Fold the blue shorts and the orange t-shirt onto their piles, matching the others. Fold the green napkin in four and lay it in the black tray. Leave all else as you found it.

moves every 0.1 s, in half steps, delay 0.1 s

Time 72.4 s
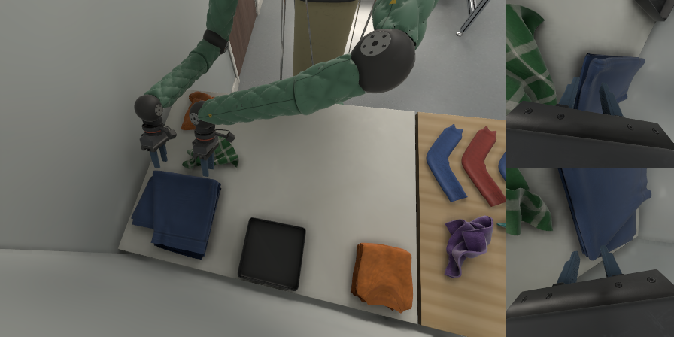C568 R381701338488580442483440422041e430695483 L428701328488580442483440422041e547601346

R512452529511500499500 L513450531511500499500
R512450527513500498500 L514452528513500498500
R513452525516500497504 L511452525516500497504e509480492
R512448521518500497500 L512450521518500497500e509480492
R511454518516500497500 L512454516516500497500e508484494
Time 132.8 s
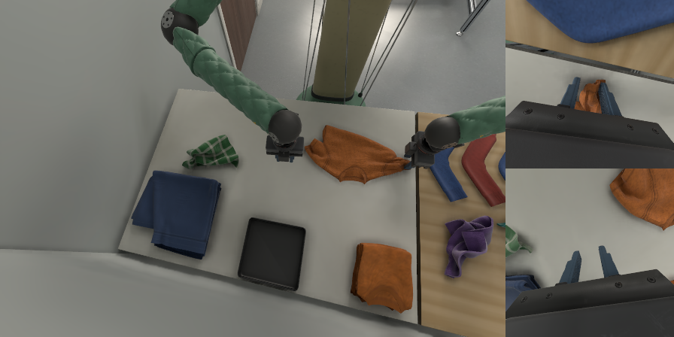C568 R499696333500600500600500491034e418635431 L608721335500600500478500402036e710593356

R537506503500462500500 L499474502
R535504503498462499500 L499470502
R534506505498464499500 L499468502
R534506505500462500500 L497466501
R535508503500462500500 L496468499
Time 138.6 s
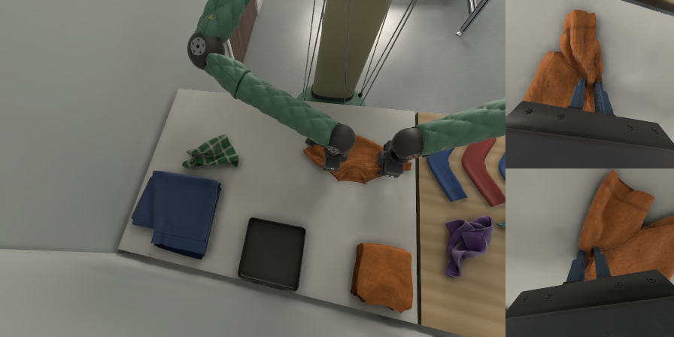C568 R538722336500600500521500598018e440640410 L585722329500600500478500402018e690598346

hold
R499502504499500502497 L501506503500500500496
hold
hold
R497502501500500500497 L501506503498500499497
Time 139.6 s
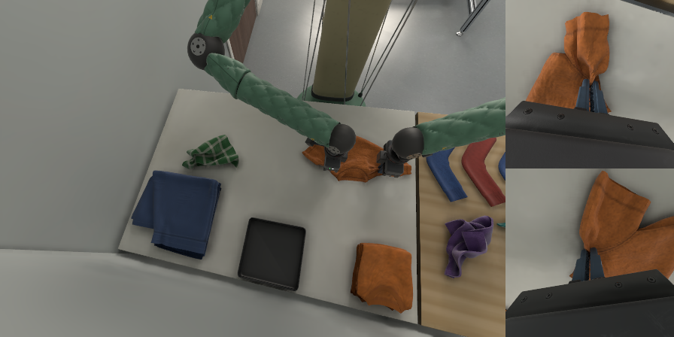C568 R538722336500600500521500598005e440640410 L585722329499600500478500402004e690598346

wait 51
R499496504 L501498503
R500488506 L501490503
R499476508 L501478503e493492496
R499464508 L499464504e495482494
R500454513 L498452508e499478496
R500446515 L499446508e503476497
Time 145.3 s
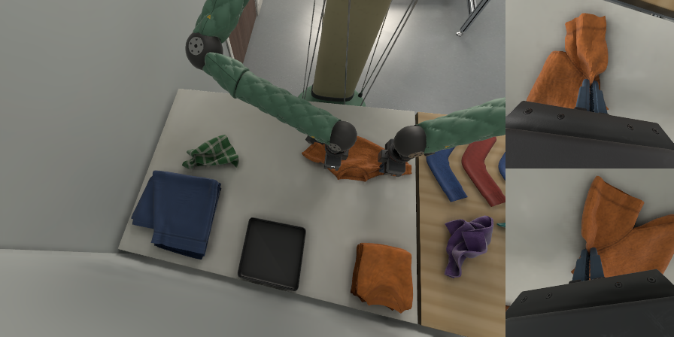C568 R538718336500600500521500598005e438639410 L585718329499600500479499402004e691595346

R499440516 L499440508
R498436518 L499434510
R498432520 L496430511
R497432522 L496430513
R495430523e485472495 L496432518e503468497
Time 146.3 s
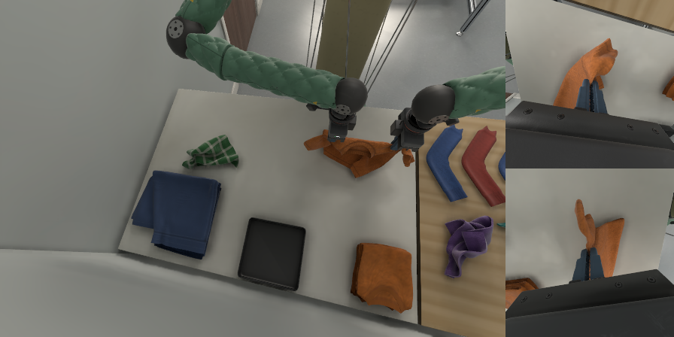C568 R537685347500600500521500598005e428626411 L583684336499600499479499402004e698577347

R492434533 L493434536
R493438536 L493438536
R495438536e497490501 L494438538e496472499
R495438536e487476502 L496440539
R495442541e485472501 L497442541
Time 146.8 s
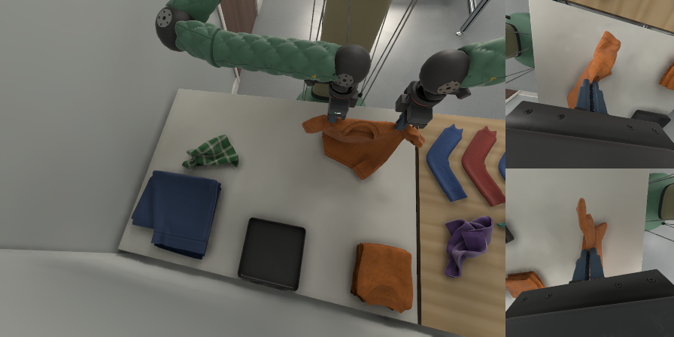C568 R535668355500600500521500598005e423620412 L582668345499600499479499402004e701569348

R497442543e487474500 L497442541
R501444544 L498444546
R500442546 L500442546
R501446551 L501448549
R501448549 L501450549
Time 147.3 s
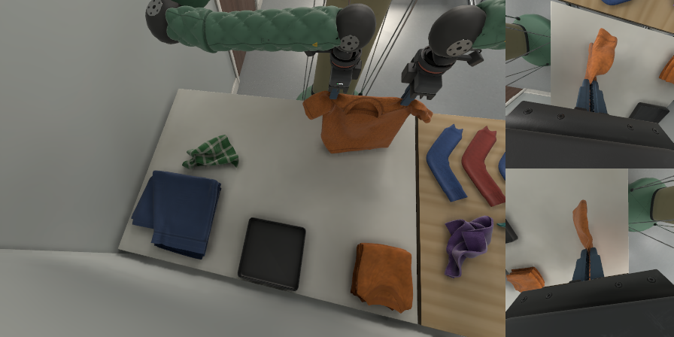C568 R535653366500600500521500598005e420613413 L582653356499600499479499402004e702562349

R502454547 L500454546
R501460542 L501460544e494480500
R501466536e492482499 L501466536
R501472530e490470497 L500472532
R502478526e491462495 L501478523
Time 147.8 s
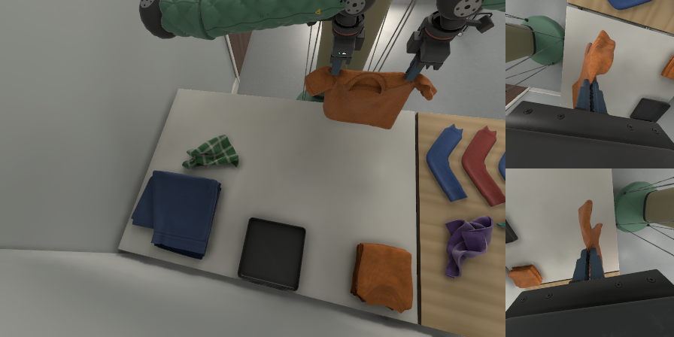C568 R535642377500600500521500598005e417609414 L582642367500600499478499402004e703556350

R503486518e493470496 L501484517
R501490511e494482498 L501490511
hold
hold
hold
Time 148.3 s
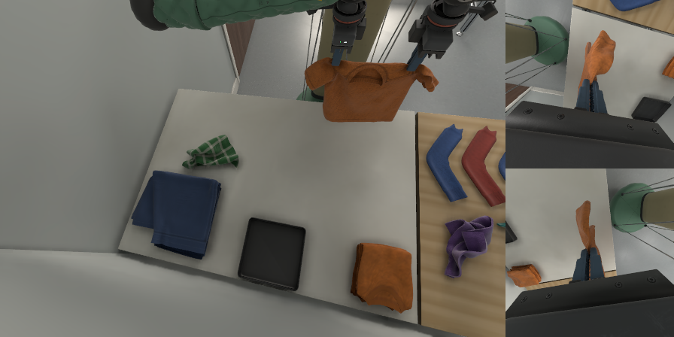C568 R535639381500600500521500598005e416602413 L582639371500600500478499402004e703554350

hold
hold
R501498503
hold
hold
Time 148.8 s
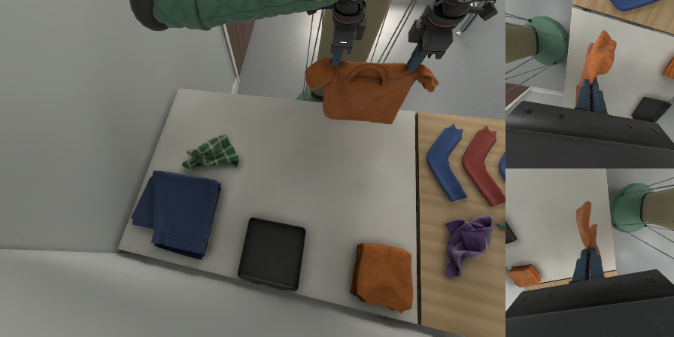C568 R535639381500600500521500598005e416602413 L582639371500600500478499402004e703554350

hold
hold
hold
hold
hold
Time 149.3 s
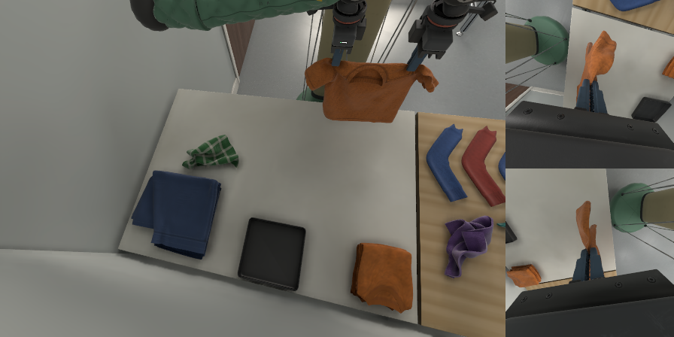C568 R535639381500600500521500598005e416602413 L582639371500600500478499402004e703554350

hold
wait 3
R500502506 L500502506
R499508510 L499508510
R497514516 L498514514
R495518515 L495518515
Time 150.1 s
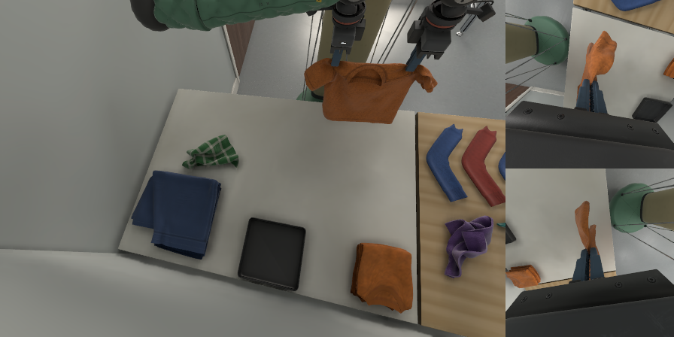C568 R535640381500600500521500598005e416603413 L582640372500600500479500402004e702555350

R495522517 L493522517
R495526515 L493526517
R494530513 L493530515
R493534510 L492534512
R491536508 L491536508
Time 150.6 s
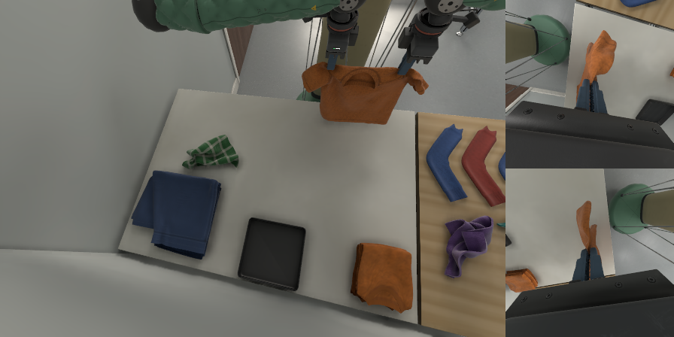C568 R534648385500600500521500598005e414606417 L580648375500600499478499402004e699559348

R491538501 L491538501
R490538484 L490538484500500500500e486520491
R491538470 L491538470
R491536463 L491536463
R491534463 L491534462
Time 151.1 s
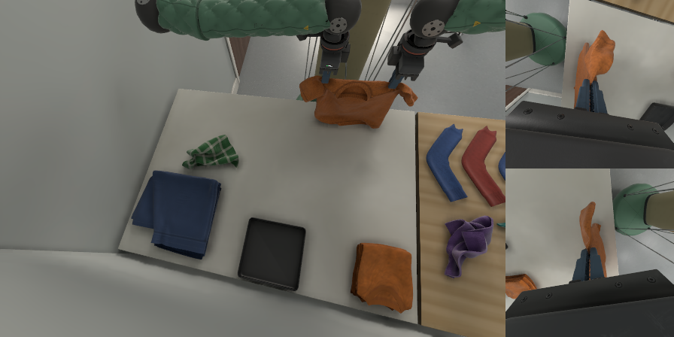C568 R531658381500600501521500598005e413611421 L578658371500600500479500402004e695565345

R491532463 L491532463
R491532463 L490532465
R493532464 L491532463
R493532464 L493532462
R491532462 L493534462e487516494
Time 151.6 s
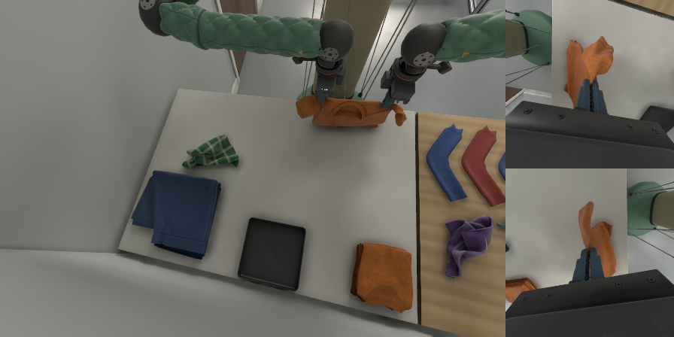C568 R528668371500600501521499598005e413614422 L575668361500600500479500402004e693571344

R493530462e509506490 L493532462
R493532462498500499500e509504490 L491532462
R491532462 L493532464
R491534462496500501500 L493534464497500501500
R493532462 L493534462496500501500
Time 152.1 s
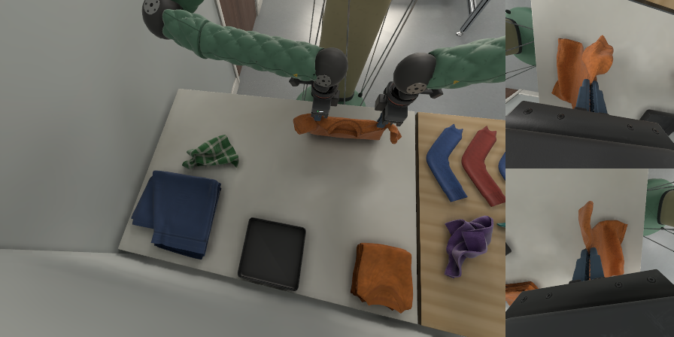C568 R525677360500600500521500598005e415616421 L573677350500600500479500402004e689574343

R494534465496500501500 L493534462496500501500
R493534462496500501500 L493534464496500501500
R493536462496500501500 L493534462496500501500
R493532462496500501500 L493532462496500501500
R493532464496500501500 L493534462495500503500e477516493
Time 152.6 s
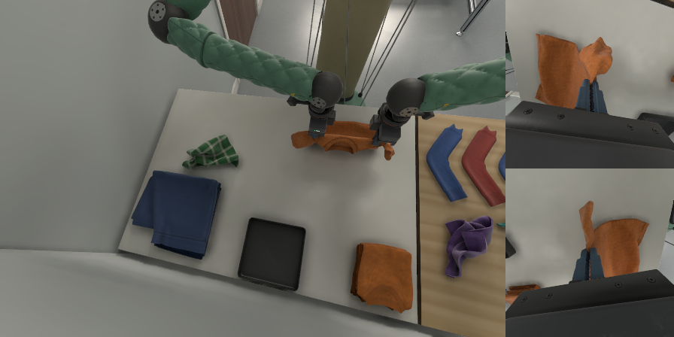C568 R523687349499600497521503598005e418619419 L570687339499600497479497402004e686580342

R493532464496500501500 L493534464e477516493
R493534462496500501500 L493532462496500501500e475526494
R493532462496500501500 L493532462496500501500e477528495
R491532462493500502500 L491532462493500502500e477526495
R492532460491502503500 L492532460491500501500e475524494
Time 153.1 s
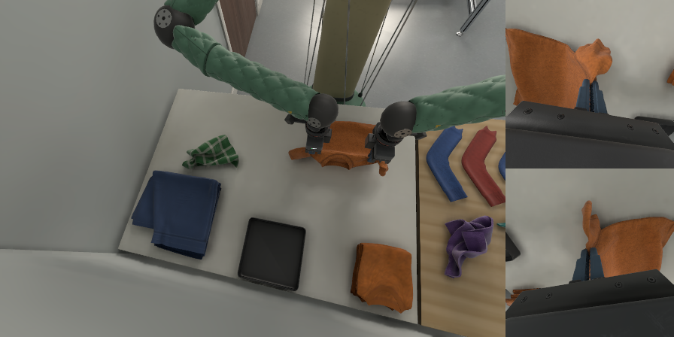C568 R521697339499600493520507598004e421622417 L568697329498600493479493403004e682584341

R494530460491500503500 L491530462489500503500e477522495
R493528462489500501500 L493528462489500503500
R492526466491500501500 L494526465491500501500
R493522468491500501500 L493524468491500501500
R496520473493500502500 L493520475493500502500
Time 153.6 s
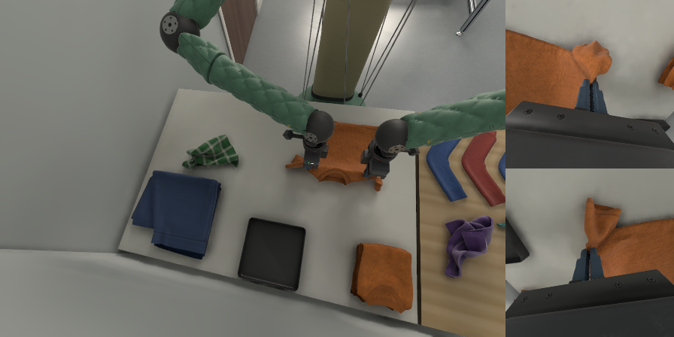C568 R519705328497599486521515597004e424626415 L566705318497599485479485403004e678589340

R497518478493500502500 L497516478493500502500
R496514480 L498512480
R497510482496500501500 L499512483496500501500
R500508487496500501500 L498508487496500501500
R500506494 L498504493
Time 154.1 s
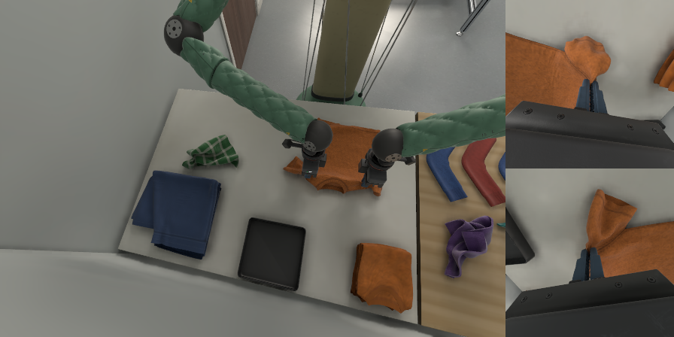C568 R517710322496598481520520596004e426628414 L564710312496598481479480404004e675592340

R499500497498500499500 L499502497
hold
hold
L501496503
hold
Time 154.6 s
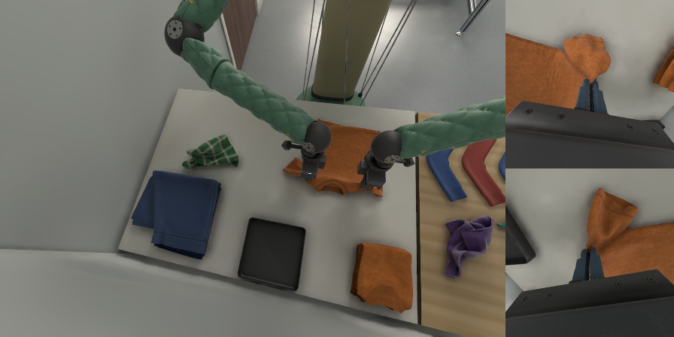C568 R517710321496598480520521596004e427628414 L564711311495598480479480404004e675593340

hold
R502498501
hold
R503496503
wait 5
R500502500 L500502500
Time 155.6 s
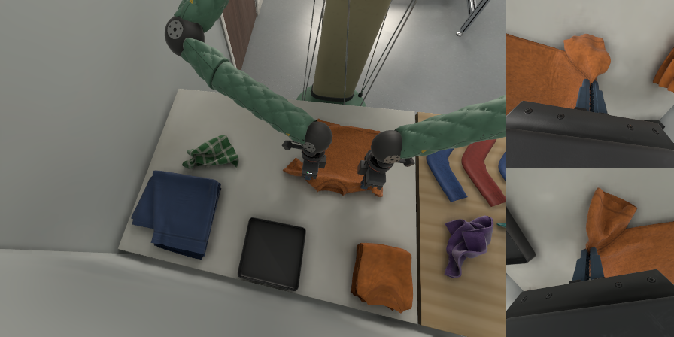C568 R517710321496598480520521596004e427628414 L564711311495598480479480404004e675593340

R499508497502500501500 L501508498502500501500
R500516494504500499500e518502483 L500516494504500499500
R501520492507500498500e521504481 L499520491505500497500
R499520491507500498500 L498520493507500498500
R500520494509500499500 L499520496507500498500
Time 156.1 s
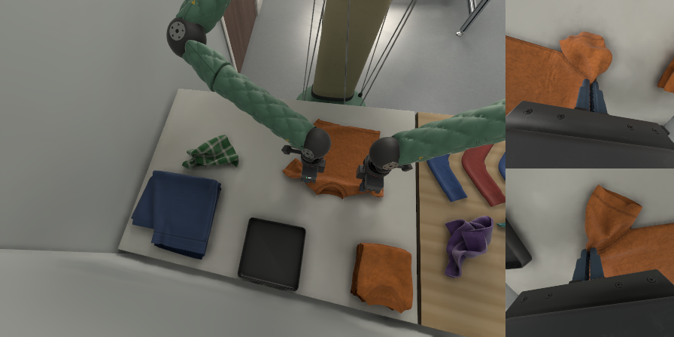C568 R517714320497598483521517596004e428628412 L564714310496598483479483404004e673595340

R501516496509500499500 L499516496509500499500
R501514498509500499500 L499514497509500499500e474512496
R500514500511500497500 L501512498511500499500
R499512497511500497500 L500512500511500499500
R501508498511500499500 L502512501511500497500
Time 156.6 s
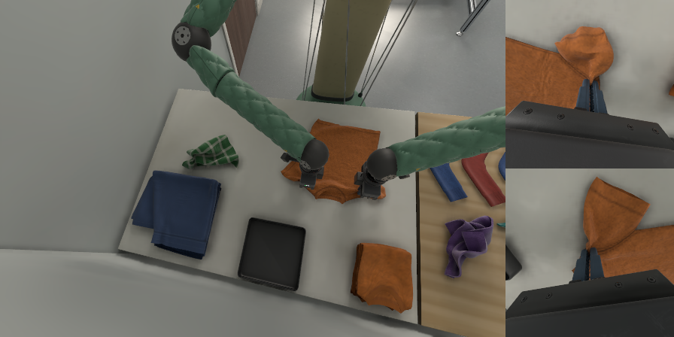C568 R517720318499600493521507598004e432630410 L563720308498600493479492403004e669597339

R500506500509500499500 L500508500509500497500
R502504501507500498500 L500502500507500498500
R499502502504500499503 L501500503504500499510
R500498500503500499500 L503500499503500499504
R499498497502500501506 L501500496502500501503
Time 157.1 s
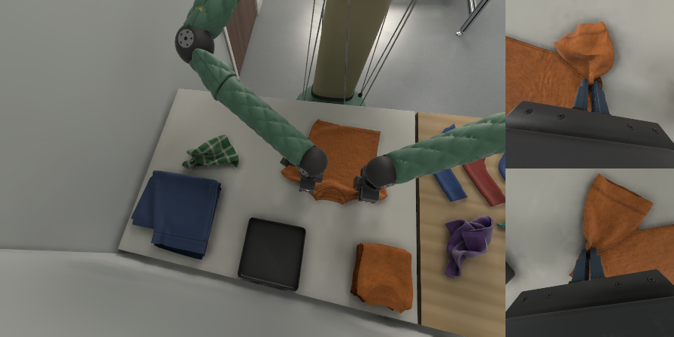C568 R517722318500600500521500598005e434631408 L563722308500600499479499402014e667599339

R499498496 L499500496
R501498496500500500506 L501500496500500500505
R501498496 L501500498
R499498496500500500505 L501500498498500499506
R499498496 L499500496
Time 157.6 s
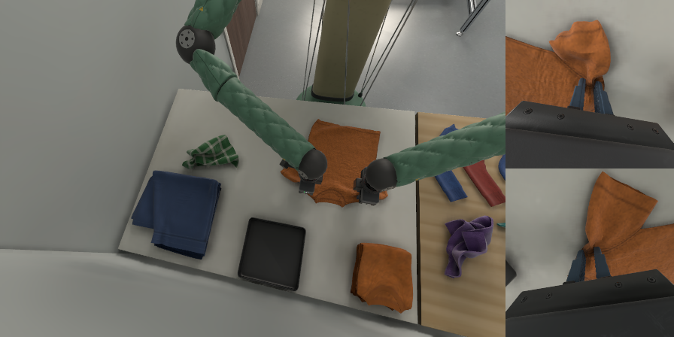C568 R516722316500600500521499598022e435631407 L563722306500600500479500402023e666600339

R499498496500500500506 L499500496500500500506
R501498496 L499500496
R499498496498500499506 L501500496500500500505
R499498496 L501500496
R499498497 L501500498
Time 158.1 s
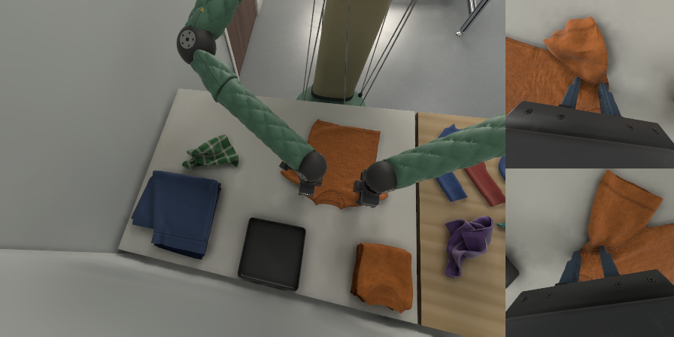C568 R516722315501600500521500598034e435631407 L563722305500600500479500402034e666600339

hold
R500496500 L499498502
R500488500 L499492502
R499480502499500502503 L502482501500500500503
R499470504 L504472501
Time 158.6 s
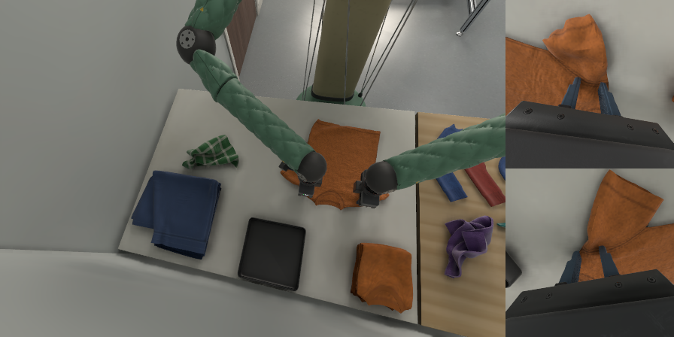C568 R516721314500600500521500598034e435631407 L563721304500600500479500402034e666600339

R499464504500500500505 L504464501498500499505e495486496
R497460501 L504460501e497486497
R496464501 L504462501e497488497
R497468501 L504470501
R499474502 L503474499
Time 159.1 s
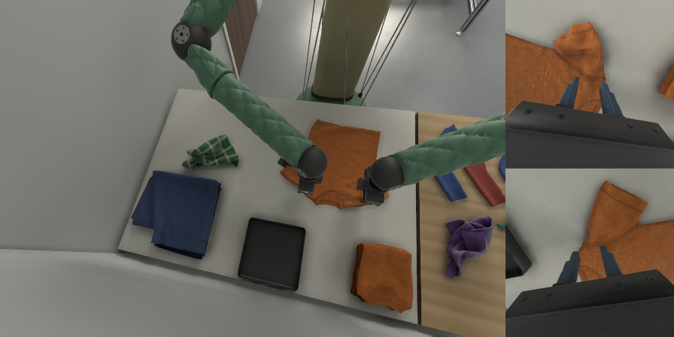C568 R515712314500600500521500598039e433627407 L563712304500600500479500402039e668595339

R499486502 L502484501
R499494502
hold
hold
R503496509500504500500 L499498502500504500500
R505494518500508500503 L499498502500510500503
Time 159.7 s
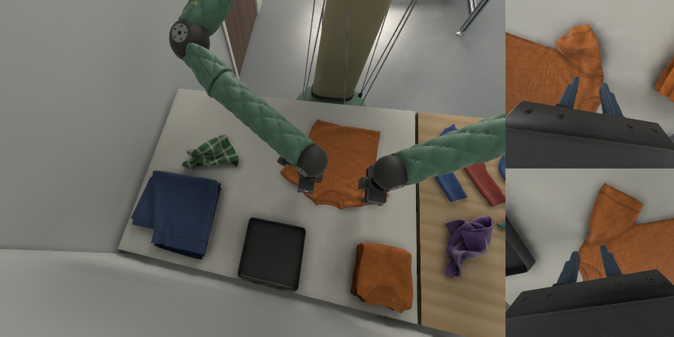C568 R515710314500600500521500598039e432626407 L564710304500600500479500402039e669593338

R508492528500514500500 L497498501500514500500
R512488535500518500500 L497496501500518500500
R517486545500522500500e498506508 L496496501500524500500
R522486551500526500500e495506509 L496496499500528500500
R525486558500532500500 L494498498500532500500
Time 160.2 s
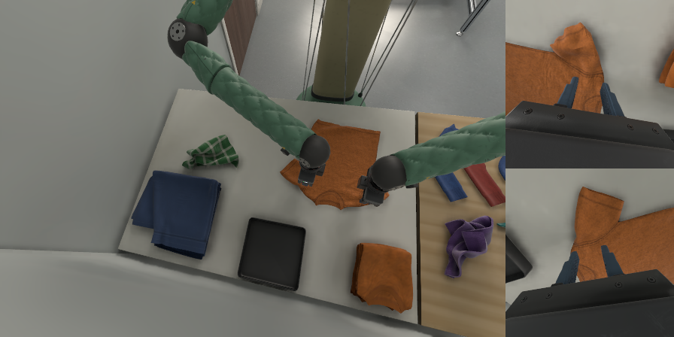C568 R517708322500600500534500594042e430627410 L563710303500600500465500406042e668593338

R529486560500536500503 L494498498500534500500
R533486561500536500500 L494498500500536500500e478506497
R534490557502536501503 L496498501500536500503
R536492553502536501500 L496496499500536500500
R538496552500538500500 L496498499500536500504
